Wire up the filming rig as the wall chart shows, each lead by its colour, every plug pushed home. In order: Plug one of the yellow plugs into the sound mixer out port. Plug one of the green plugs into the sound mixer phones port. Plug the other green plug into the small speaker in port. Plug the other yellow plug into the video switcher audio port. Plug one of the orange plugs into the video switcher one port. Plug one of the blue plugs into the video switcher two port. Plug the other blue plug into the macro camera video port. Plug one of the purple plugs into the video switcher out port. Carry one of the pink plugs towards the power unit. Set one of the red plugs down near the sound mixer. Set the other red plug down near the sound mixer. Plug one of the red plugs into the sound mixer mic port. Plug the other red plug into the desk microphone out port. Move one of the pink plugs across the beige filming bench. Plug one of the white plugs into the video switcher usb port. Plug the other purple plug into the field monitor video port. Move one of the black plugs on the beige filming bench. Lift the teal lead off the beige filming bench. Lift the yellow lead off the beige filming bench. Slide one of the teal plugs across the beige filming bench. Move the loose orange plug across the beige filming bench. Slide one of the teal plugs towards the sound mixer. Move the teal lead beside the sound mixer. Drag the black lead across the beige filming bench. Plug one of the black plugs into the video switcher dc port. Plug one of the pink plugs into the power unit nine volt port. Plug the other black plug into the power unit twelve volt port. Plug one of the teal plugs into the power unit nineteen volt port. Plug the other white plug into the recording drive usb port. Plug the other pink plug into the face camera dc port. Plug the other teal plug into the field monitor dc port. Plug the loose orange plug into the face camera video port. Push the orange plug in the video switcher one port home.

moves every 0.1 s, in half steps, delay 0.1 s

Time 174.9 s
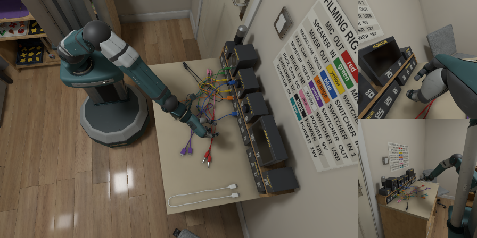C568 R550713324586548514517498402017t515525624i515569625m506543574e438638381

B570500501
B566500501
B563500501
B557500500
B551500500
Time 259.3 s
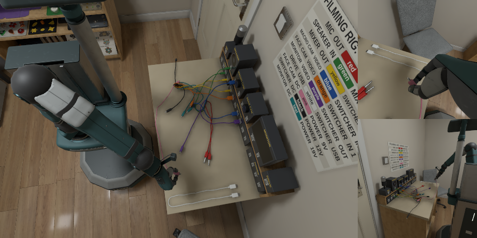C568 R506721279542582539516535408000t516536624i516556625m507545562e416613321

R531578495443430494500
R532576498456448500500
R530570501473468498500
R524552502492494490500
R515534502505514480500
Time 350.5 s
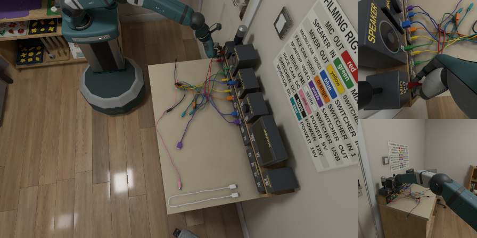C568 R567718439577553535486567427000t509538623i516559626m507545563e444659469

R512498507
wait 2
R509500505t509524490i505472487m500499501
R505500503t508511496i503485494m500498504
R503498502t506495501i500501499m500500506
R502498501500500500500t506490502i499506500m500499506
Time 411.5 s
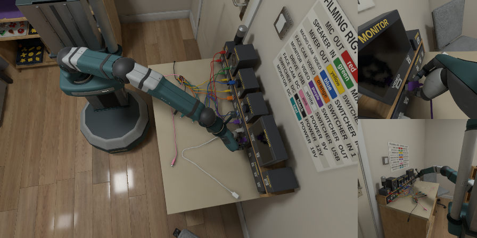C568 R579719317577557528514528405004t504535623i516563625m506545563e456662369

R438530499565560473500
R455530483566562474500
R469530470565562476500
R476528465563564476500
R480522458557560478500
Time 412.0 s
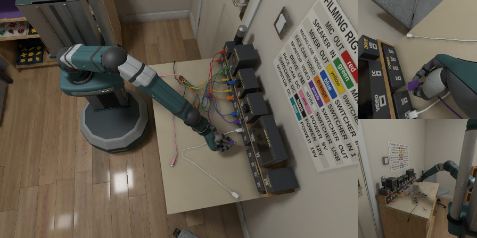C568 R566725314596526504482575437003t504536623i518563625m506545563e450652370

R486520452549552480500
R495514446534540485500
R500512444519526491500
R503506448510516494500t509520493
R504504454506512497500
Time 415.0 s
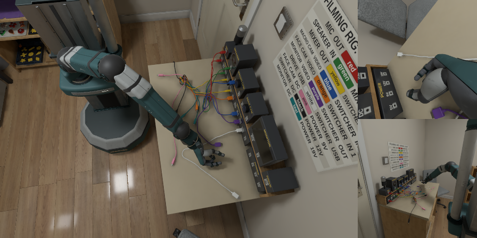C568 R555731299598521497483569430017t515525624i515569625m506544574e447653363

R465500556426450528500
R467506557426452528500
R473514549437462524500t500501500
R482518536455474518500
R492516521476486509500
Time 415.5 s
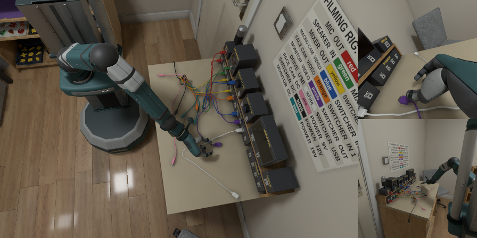C568 R545733313586549515511510401018t515524624i515570625m506544574e443644367

R498508511491494504500
hold
hold
R519510504501498503500
R538520506500496504500
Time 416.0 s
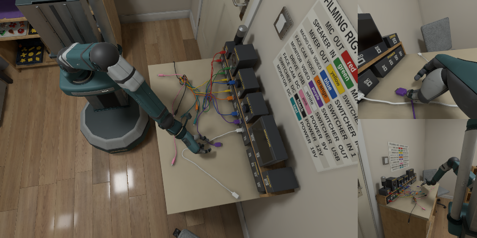C568 R544735316583555514517500401017t515525624i515570625m506544574e443644368

R549530508500494504500
R547534507498494503500
R534532506499496502500
R521526503
R509514501
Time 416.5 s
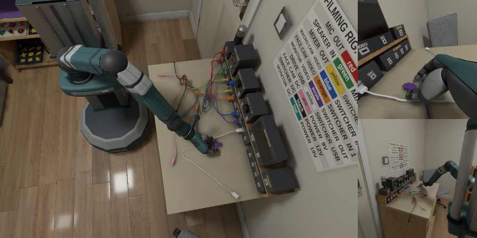C568 R554743318580557518522500402017t515525624i515570625m506544574e450653367

R502506501500500500500
hold
Ri500499500
Rt500504500i500495500
hold
Rt499505500i500494500
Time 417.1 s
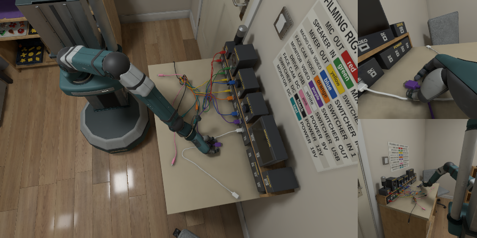C568 R555744318580557518522500403016t516526624i515569626m506544574e451655367

Rt499504500i500494500
Rt499504500i500494500
Rt499501499i500497499
Rt501512496i502487495m500500499
Rt502523491i504477490m500500497
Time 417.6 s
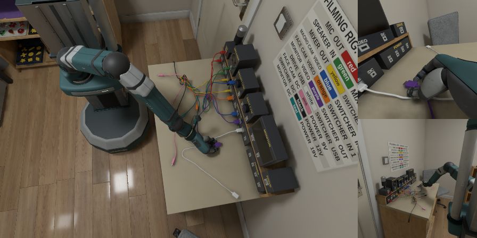C568 R555744318580557518522500403009t516529625i515563626m506544574e451655367

Rt502531487i505471487
Rt501524492i503479492m500500497
Rt500515495i501486495m500500497
Rt500513496i501488496m500500497
R498496499i502488496m500500497
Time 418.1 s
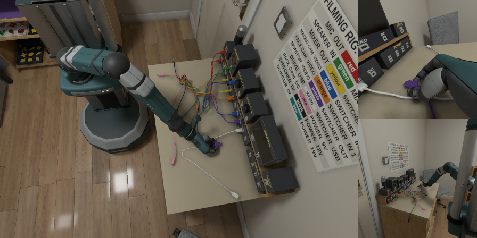C568 R555744318580557518522500403007t516531624i515561625m507544570e451655367

R496478500m500500497
R492456498t501513496m500500497
R492440498i502487496m500500497
R494434499
R496436500500500500500m500501497
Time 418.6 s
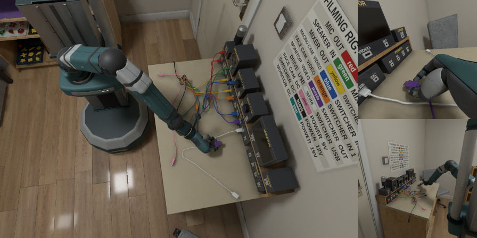C568 R554737317580557518522500402007t515531624i515562625m507544565e448650368

R496444500
R498468499
R500488500
hold
hold
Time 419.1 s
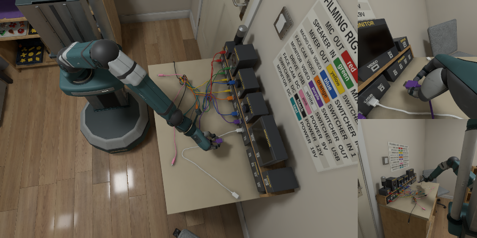C568 R553726317580557518522500402007t515531624i515562625m507545563e444643370

hold
R521494500t502512497
R540488498500498500500i502488496
R552486498500496500500
R555484497t502512497i502489497
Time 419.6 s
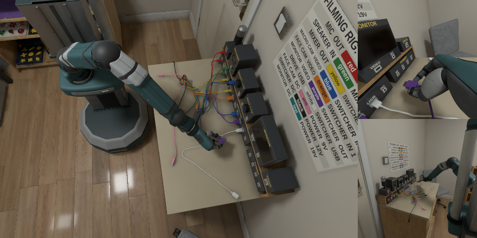C568 R557725317580557519523500403007t515531624i515562625m507545563e445645370

R557482498501496498500t502511497
R557482498t502513496i502488496
R558482497501496498500t501515495i502485495
R556482496t502517494i503483494
R549486496t501514495i502486495
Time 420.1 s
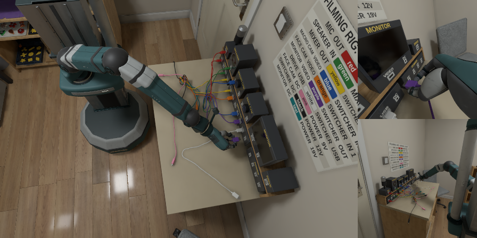C568 R572721317579557521526501403007t516531624i516562625m507545563e452654370

R540488498498498499500t502517495i503483494
R524492498498498499500t502519494i503481493
Rt502518494i503483494
Rt501510497i501490497
hold
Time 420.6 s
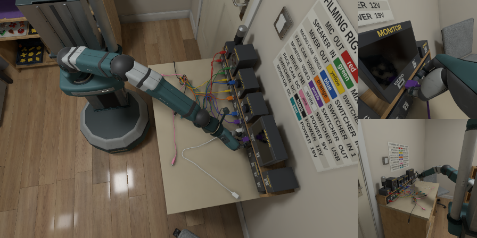C568 R581718317579557523527500404007t516532624i517562625m507545563e455661369

hold
hold
R500498500
hold
hold
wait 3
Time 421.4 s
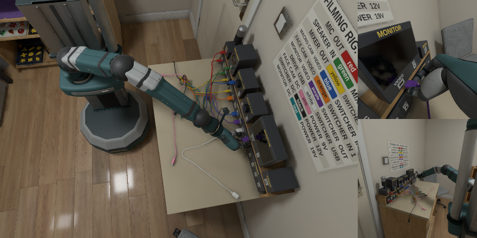C568 R581718317579557523527500404008t516531624i516562625m507545563e455661369

R500500500
R504500500497498501500
R511500502496496502500
R513500501
R512500500499498502500
R509498501
R508500502
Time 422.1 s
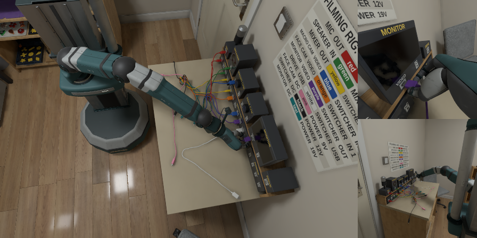C568 R583718317578558523529499404008t516531624i516562625m507545563e457664369

R506500501
Rt502512496i501488496
Rt503515495i502486495
Rt503517494i502484494
Rt503520493i503481493
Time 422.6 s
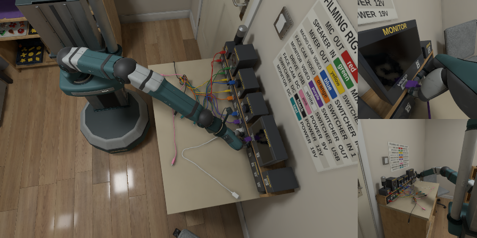C568 R584718317578558523529499404007t516531624i516562625m507545562e457665369

Rt503522492i504479492
Rt503524491i504477491
hold
Ri503477490
hold
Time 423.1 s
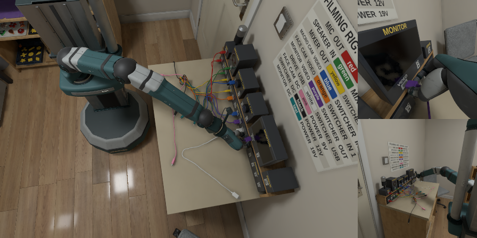C568 R584718317578558523529499404007t516532624i515561625m507545562e457665369

R502498501t504528489i505474488
R503498506t504529488i505473488
R507500511500498500500
R511502516
R515502518500496500500
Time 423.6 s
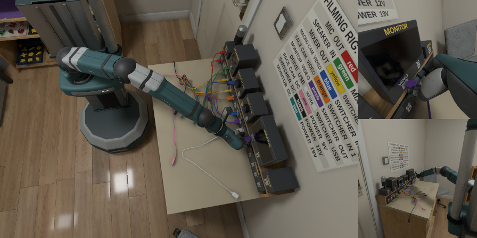C568 R585718317578558523530499405006t516532624i516562625m507545562e457665369

R517502522
R518504520
R515504518t504526489i505471487
hold
hold
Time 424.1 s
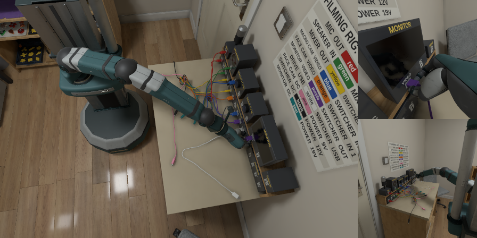C568 R586719319577558524531499405006t516534623i515564625m507545562e458667369

hold
R506502510t502513496i503484495
R505500507t500499500i500499500
R502500504500500500500t500498500i500502500
R499498502t500496500i500503500
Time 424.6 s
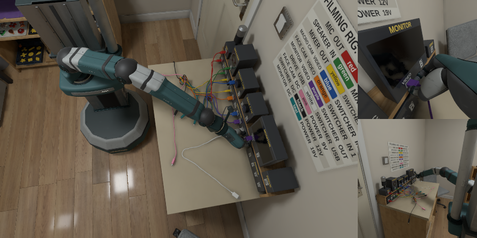C568 R586719319577558524531499405007t516533623i515565626m507545562e458667370

R488490500t500493500i500504499m500500502
R474480497500502500500t500493501m500499507
R463478492m500498508
R451484492500504500500t499497501i501500500m500499507
R433490491500506500500m499500505
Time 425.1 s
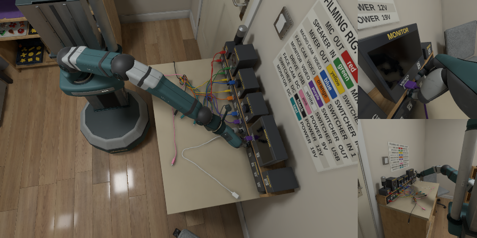C568 R582716318578558523529498404016t516526624i515570625m507544568e455660370

R412490492502506501500i500499500m500500502
R398492492501508503500m500500502
R397492491499508502500
R412494492500508500500
R433496496
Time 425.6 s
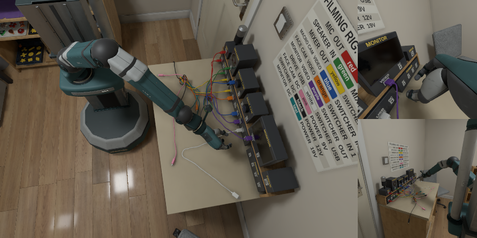C568 R559713315579558518523498403018t515524624i515570625m507543573e443641371

R466498499
R488500500501500503500
hold
R500500500500500500500
hold
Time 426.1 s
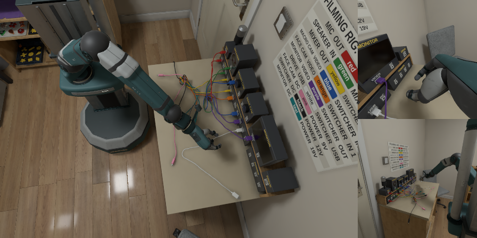C568 R550713315579559516521499402018t515524624i515570625m507543573e438636372

hold
R477500519493492512500t500505500i500496500
R455500541485484526500
R432498565476474537500t500505500i500496500
R419502580472464544500t500501500i500501500
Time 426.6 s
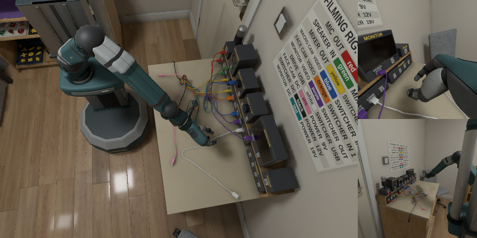C568 R544713320571568517528494404012t515528624i515567625m507543574e435633374

R412504590470458547500t501506499i501495499
R410506594472454548500t500501500i500497500
R410508594472450548500t500505499i500495499
R413514593473448547500t499498501i499500501
R421534588477450542500t500498500
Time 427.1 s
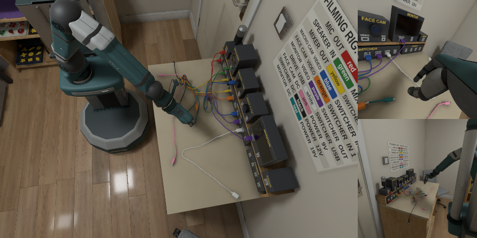C568 R519716342531594514566490425006t515532624i515563625m507543574e420619386

R430556577481454537500
R448562558487464527500
R468552539492476518500
R485530521497488510500
hold
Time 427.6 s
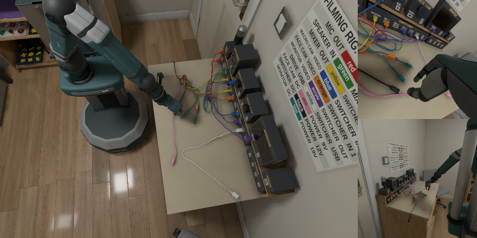C568 R504729356504600506587500451009t515530624i515564626m507543574e415617391

hold
hold
hold
hold
R503520511500498500500
R508540521500494500500
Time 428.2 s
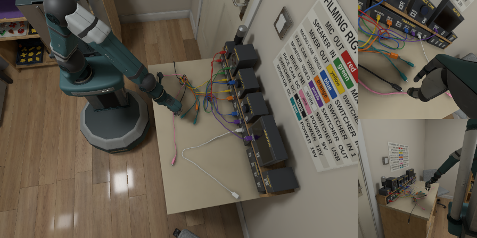C568 R504729357503600506587500451009t515530624i515564626m507543574e416617391

R513554526500494500500
R513556526500494500500
R508550518500496500500
R506538510
R502520504
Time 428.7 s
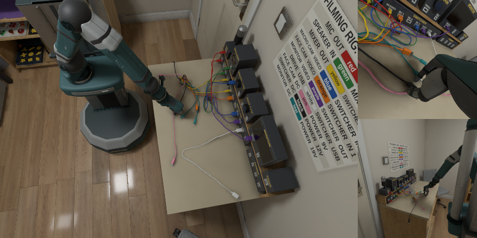C568 R506742362503600506590501456009t515530624i515564626m507543574e425621389

R501506503
hold
hold
Rt501504501i501494500
hold
Rt501505500i501493499
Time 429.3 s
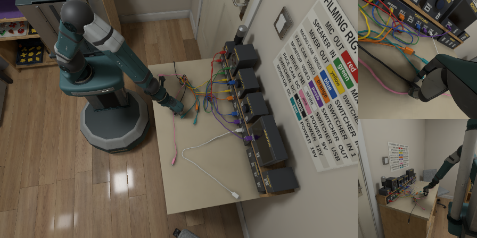C568 R506743363503600506590500456008t514530624i515563626m507543574e426622388

Rt501507500i501493500
Rt501503499
Ri500494500m500500501
Rt502512497i501491497m499500500
Rt503521494i503484493m500500497
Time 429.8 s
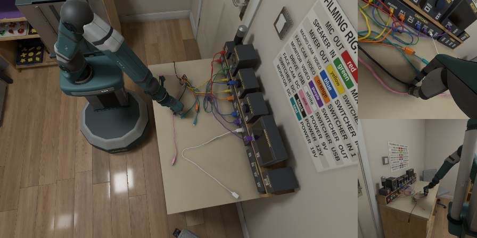C568 R506743363503600507590501456003t514531625i516555626m507543574e426622388

Rt504527491i504479490
Rt504529490i504478490m500500497
Rt504530490m500500497
Rm500500497
R501504498m500500497
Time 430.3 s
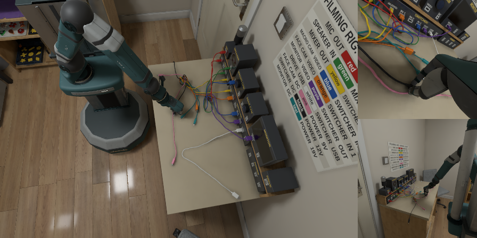C568 R506743363503600507590501456000t514532625i517552626m506543570e426622388

R501488498
R499470497m500500497
R499458497
R498458499
R501474498m500501498
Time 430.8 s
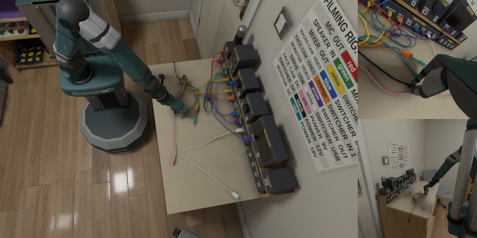C568 R506738363503600506590500456000t513534625i517553626m506543566e423620390

hold
hold
Rm500501499
hold
R499496502498498499500t505529489i505474488
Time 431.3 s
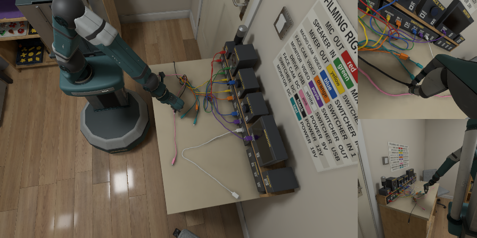C568 R506735363503600506590500456000t513534625i517553626m506545563e421619390

R501472510492486502500t505530488i505473487
R504444516485474505500
R507422516480466507500t505530488
R511414513474460508500
R518412506471458506500
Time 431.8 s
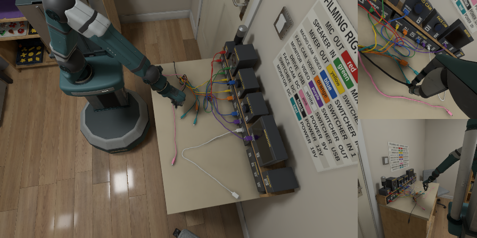C568 R507723365499600495597499474000t513535625i516553626m506545563e415616394

R521418496472460504500
R527430478473468503500
R532444465476474502500
R537460452481484501500
R540472444484490500500
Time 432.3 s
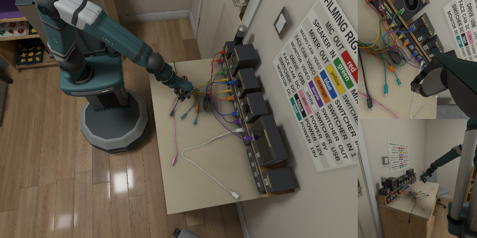C568 R514704359501596471600500504000t511541623i517548624m506545563e409614396

R540484440488494500500
R541490443489496498500
R542496444491498499500
R543498446491498499500
R545504447t506519492i504482491m500500498
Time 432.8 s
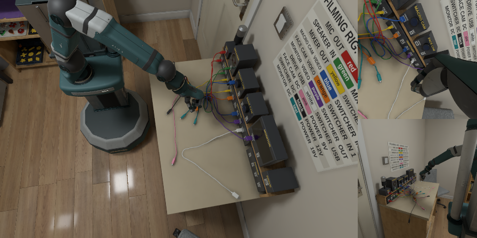C568 R525701344502592462600501508000t511541623i517548624m506545563e418618391

R546506448494500499500t505511496i503490496m500501497
R546508453495500497500t504503498i501498499
R545510455495500497500t503501499i500501500m500500501
R540510459t501500499m500499504
R535508465496500500500m500498505
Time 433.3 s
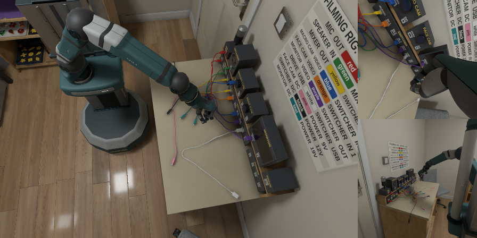C568 R537703332503591458600500508000t513540623i519550625m506546561e430625384

R521504480m500499504
Rm500499503
Rm500500502
hold
R498500503m500500501
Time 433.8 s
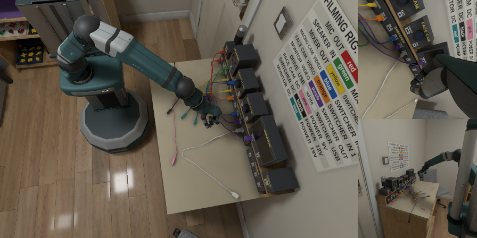C568 R541703328503590457600500509000t513539623i518550625m506544567e434629381

R488500528500498500500t501496501i499506502m500500502
R478502557503494499500t501484501i499519502m500499505
R468504590504492500500t501477501i498524501m500500506
R460506611506490501500i498520499m500500505
R456506623506488501500i498513499
